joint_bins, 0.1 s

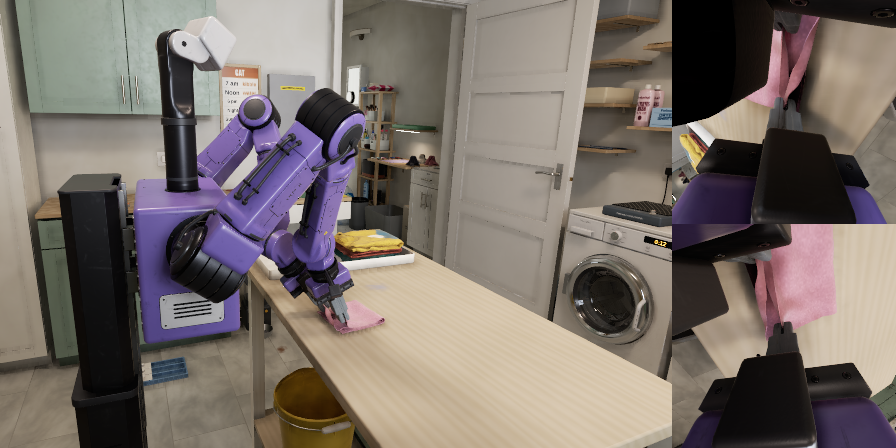R joints 143 6 44 132 -87 -40 36, 392 -29 880, 39 10 -91, 92 4 40, 2. L joints 143 3 40 142 -112 -53 70, 381 71 866, 58 -6 -81, -82 0 -58, 5. Torso joints 698. Base. Camera -8 -959 1357, 37 90 -24, 93 -37 2

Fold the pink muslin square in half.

128 128 128 128 128 128 128 2 128 128 128 128 128 128 128 18 128 128 128 128
